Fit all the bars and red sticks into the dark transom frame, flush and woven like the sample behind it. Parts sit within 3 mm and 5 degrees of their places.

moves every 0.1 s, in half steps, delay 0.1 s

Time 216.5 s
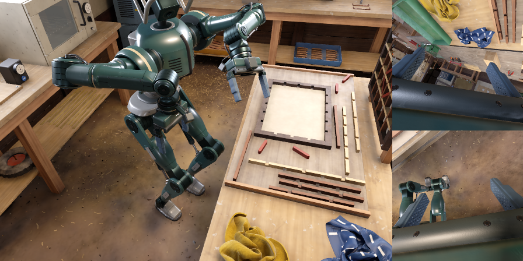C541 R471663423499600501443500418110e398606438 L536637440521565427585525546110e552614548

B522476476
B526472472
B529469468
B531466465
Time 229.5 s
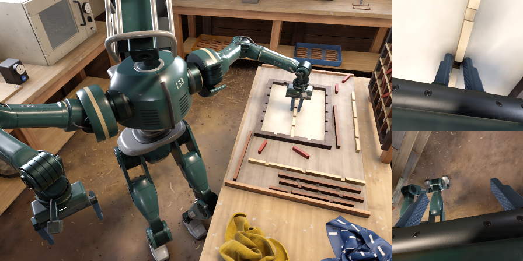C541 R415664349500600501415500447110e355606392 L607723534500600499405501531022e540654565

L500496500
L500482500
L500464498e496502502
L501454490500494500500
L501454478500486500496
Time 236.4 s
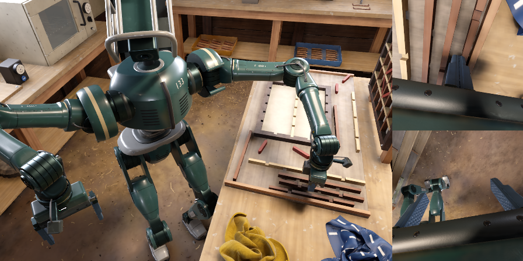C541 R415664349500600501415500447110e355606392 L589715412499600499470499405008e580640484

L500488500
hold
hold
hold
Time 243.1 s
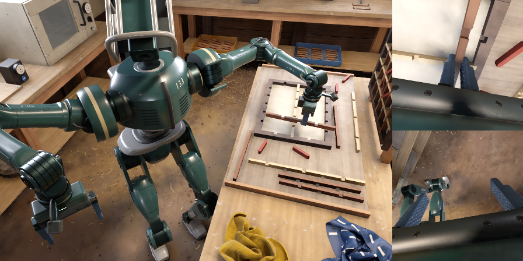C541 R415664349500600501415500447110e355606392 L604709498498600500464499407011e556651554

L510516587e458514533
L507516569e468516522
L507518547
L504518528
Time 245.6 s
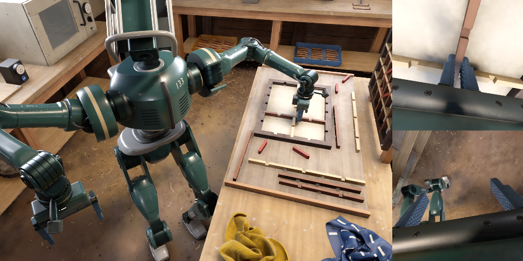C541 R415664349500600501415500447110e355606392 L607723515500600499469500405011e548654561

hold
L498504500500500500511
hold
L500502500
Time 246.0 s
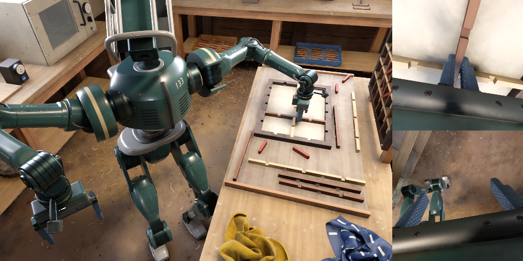C541 R415664349500600501415500447110e355606392 L607723515501600499469500405020e548654561

hold
L500496500
L500482500e496506502
L500464498e496506502
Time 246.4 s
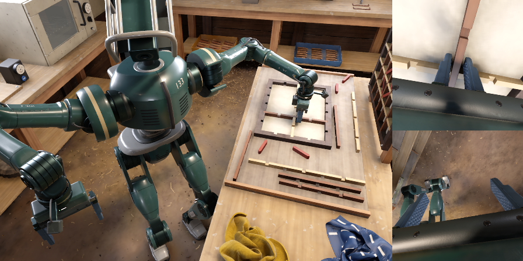C541 R415664349500600501415500447110e355606392 L607722515500600499469499405022e547654561

L501454488
L500454478500500500504
L499464458
L498474438
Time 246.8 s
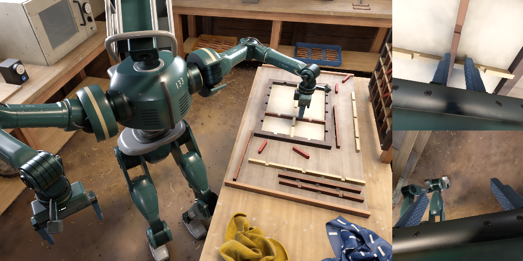C541 R415664349500600501415500447110e355606392 L606713510501600499469499405026e549653560

L498480414
L499482398e557486452
L498484388e562482442
L498486388e560478436
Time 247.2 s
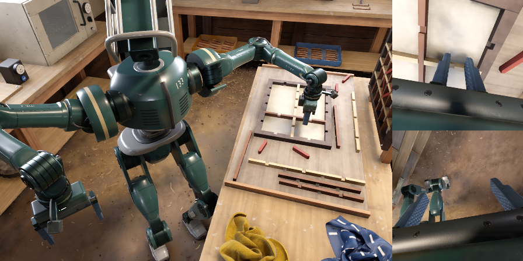C541 R415664349500600501415500447110e355606392 L606708490500600499469499405026e560650550

L498488388
L498490390
L498494390500502500500
L498496390
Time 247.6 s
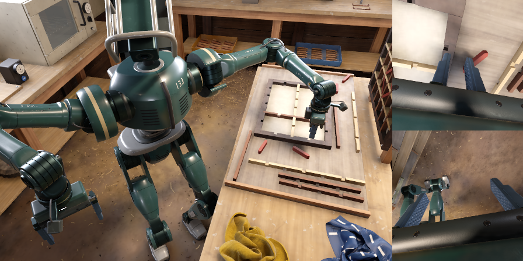C541 R415664349500600501415500447110e355606392 L605706466500600500468500405026e573644534

L498500390498502500500
L498502388e533472398
L498506390
L498508388
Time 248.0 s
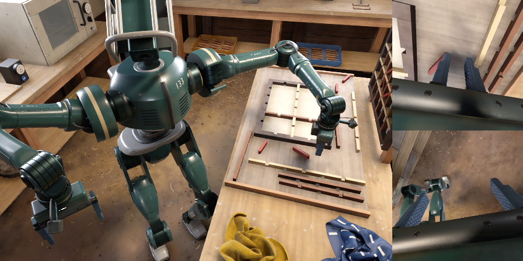C541 R415664349500600501415500447110e355606392 L605707445500600499467499405026e579640518

L498514390
L497514392
L498516408
L499518426
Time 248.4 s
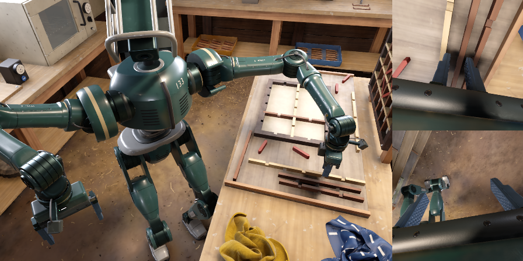C541 R415664349500600501415500447110e355606392 L604710420500600499467499405026e581638490

L499520450
L500518468
L501510484
hold
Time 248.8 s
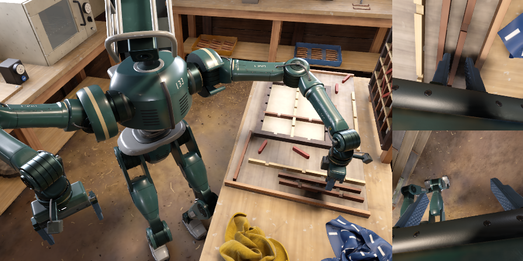C541 R415664349500600501415500447110e355606392 L604713412500600499467499405026e580640481

L500500500500500500500
hold
L500502502
L500512502
L500526500
L500536500
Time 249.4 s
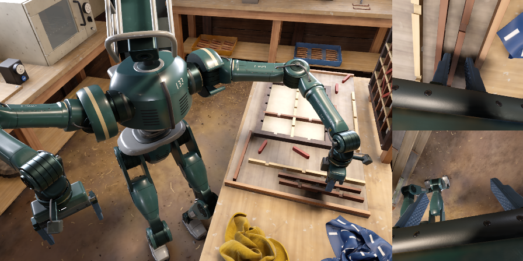C541 R415664349500600501415500447110e355606392 L604714412500600499467499405026e580640481

L500540500
L500534500
L500524500
L500512500
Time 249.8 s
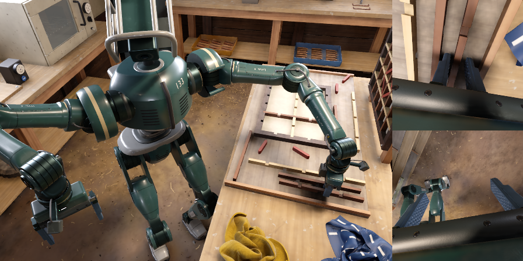C541 R415664349500600501415500447110e355606392 L604722412500600499467499405026e579644479

hold
hold
L500500500500500500474
hold
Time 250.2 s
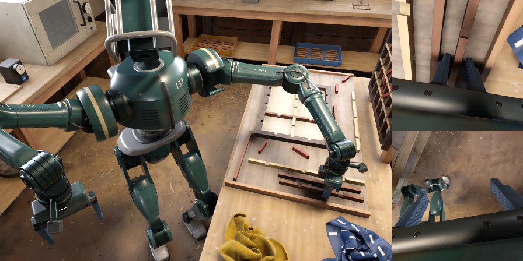C541 R415664349500600501415500447110e355606392 L604723412500600499467499405026e579645479

hold
hold
hold
hold
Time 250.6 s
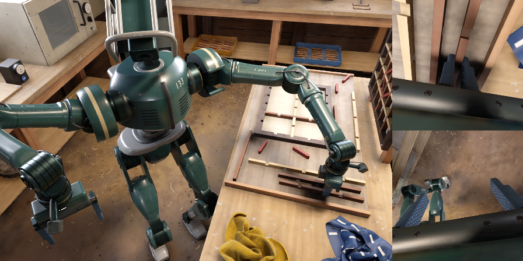C541 R415664349500600501415500447110e355606392 L604723412500600499467499405011e579645479

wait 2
L500482500
L500464502
L501452510
L502454522
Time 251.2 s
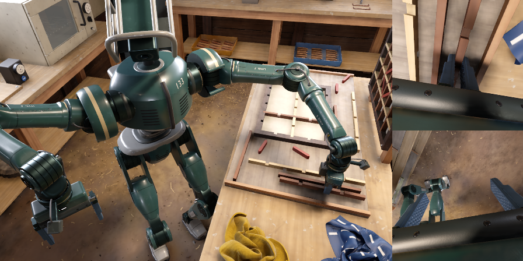C541 R415664349500600501415500447110e355606392 L604717413500600499467499406011e580642482

L505464542e507476545
L506476563
L508482585
L509482601
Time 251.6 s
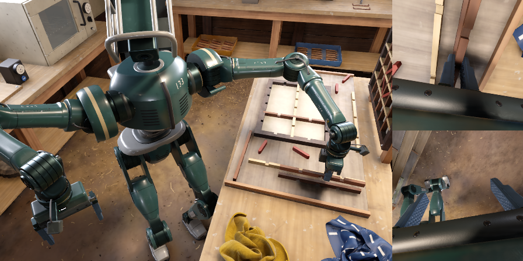C541 R415664349500600501415500447110e355606392 L605711425500600499467499405011e581638495

L511482609
L510484611
L510486611
L511488609
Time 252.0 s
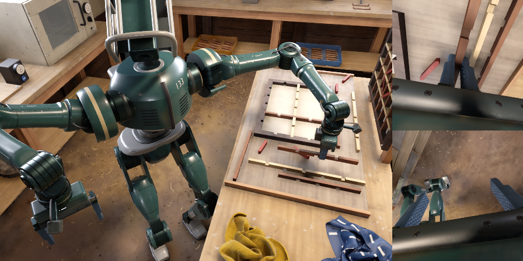C541 R415664349500600501415500447110e355606392 L608708449500600499467499406011e579640518

L511490609
L511492609
L511494609
L511494609502498502500
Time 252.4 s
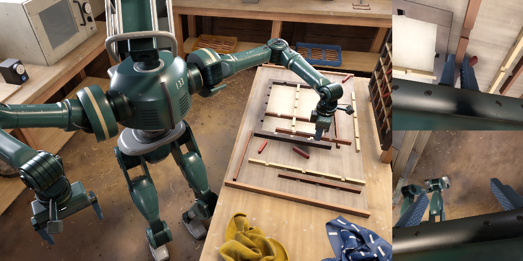C541 R415664349500600501415500447110e355606392 L610706472500600499467499406011e571645537

L511498609502492504500
L511500609502486504500e454526557
L510502611e454530551
L511506609502496502500
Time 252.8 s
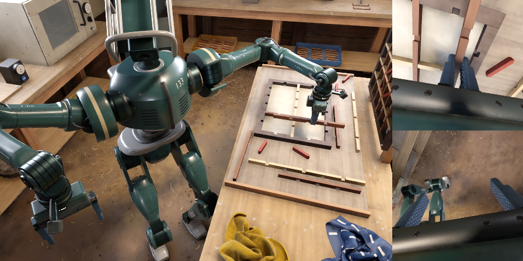C541 R415664349500600501415500447110e355606392 L612706492498600499473499404011e563649547

L510508611
L511508609
L512510611e460516531
L513512609e464516526
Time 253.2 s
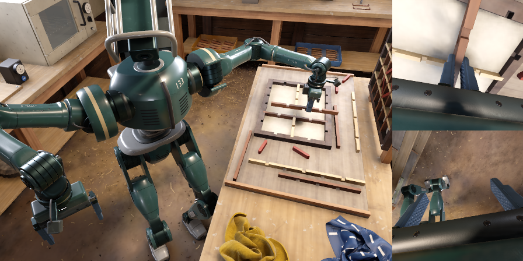C541 R415664349500600501415500447110e355606392 L614708519497600499474499403011e551653558

L511514609e468510522
L511516607e473504518
L510516593e479504513
L507518575e489504507
